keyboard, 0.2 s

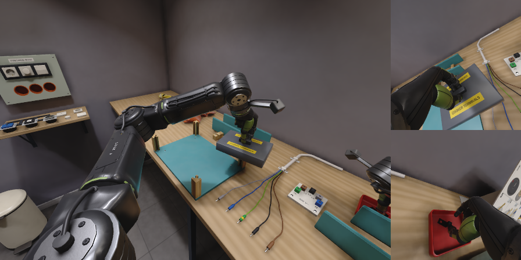R 572 440 287, 16 99 2, 98 -16 13, 18, tips 15 25 124, 15 71 125, 7 45 65, -10 42 57, -22 40 53. L 176 307 468, 0 100 0, -61 -1 -79, 9, tips 16 -35 124, 24 -59 125, 7 -59 125, -10 -43 56, -22 -41 51. Base. Head 48 30. Camera 1332, 0 50 87, 100 0 0

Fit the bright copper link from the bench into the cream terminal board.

R> r27 w1 z3 index -1 -2 1 middle 0 -1 5 ring 0 -1 3 little 1 -1 4 L> x9 thumb 0 1 1 middle 0 0 -1
